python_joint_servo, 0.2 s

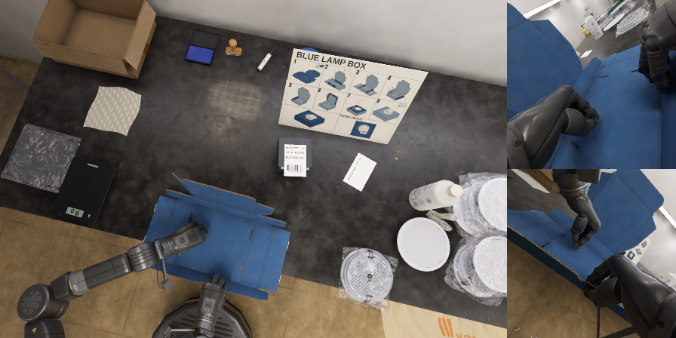R joints 52 20 -67 129 -3 -106 67, 444 -29 37, 33 0 -94, 94 1 33, 0, tips 16 38 124, 22 51 125, 5 51 124, -12 49 122, -27 49 109. L joints 76 37 -73 97 68 -45 7, 569 44 39, 14 -18 -97, -61 76 -23, 0, tips 14 -40 124, 21 -49 125, 4 -49 125, -13 -51 121, -28 -52 109. Torso joints 205. Base. Camera 601 -127 1113, 22 5 -97, 22 -98 0
right.servo_j([0.905, 0.356, -1.173, 2.259, -0.057, -1.844, 1.174])
right.gripper.move(0.000)
right.move_thumb(0.016, 0.038, 0.124)
right.move_index(0.022, 0.051, 0.125)
right.move_middle(0.005, 0.051, 0.124)
right.move_ring(-0.012, 0.049, 0.122)
right.move_little(-0.027, 0.049, 0.109)
left.servo_j([1.329, 0.652, -1.277, 1.687, 1.188, -0.790, 0.125])
left.gripper.move(0.000)
left.move_thumb(0.014, -0.040, 0.124)
left.move_index(0.021, -0.049, 0.125)
left.move_middle(0.004, -0.049, 0.125)
left.move_ring(-0.013, -0.051, 0.121)
left.move_little(-0.028, -0.052, 0.109)
torso.move(0.205)
base.move(0.000, 0.000, 0.000)

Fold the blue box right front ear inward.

right.servo_j([0.901, 0.365, -1.173, 2.268, -0.054, -1.837, 1.171])
right.move_thumb(0.017, 0.058, 0.116)
right.move_index(0.020, 0.039, 0.120)
right.move_middle(0.005, 0.049, 0.123)
right.move_ring(-0.012, 0.045, 0.120)
left.servo_j([1.306, 0.654, -1.304, 1.685, 1.149, -0.754, 0.151])
left.gripper.move(0.001)
left.move_thumb(0.016, -0.044, 0.123)
left.move_index(0.021, -0.048, 0.125)
